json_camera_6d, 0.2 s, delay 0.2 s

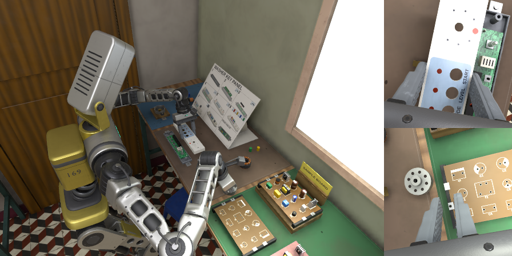R 139 221 982, 38 57 73, 44 58 -68, 17. L -19 32 1318, 17 93 34, -89 29 -34, 56. Base. Camera 932, 0 -77 -64
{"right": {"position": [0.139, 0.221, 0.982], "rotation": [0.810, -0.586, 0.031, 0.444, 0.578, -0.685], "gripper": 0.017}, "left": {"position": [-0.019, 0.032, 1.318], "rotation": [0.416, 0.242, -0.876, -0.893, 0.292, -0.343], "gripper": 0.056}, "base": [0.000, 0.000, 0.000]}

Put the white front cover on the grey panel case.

{"right": {"position": [0.139, 0.221, 0.982], "rotation": [0.810, -0.586, 0.031, 0.444, 0.578, -0.685], "gripper": 0.017}, "left": {"position": [-0.062, 0.050, 1.306], "rotation": [0.419, 0.245, -0.874, -0.893, 0.286, -0.348], "gripper": 0.046}, "base": [0.000, 0.000, 0.000]}
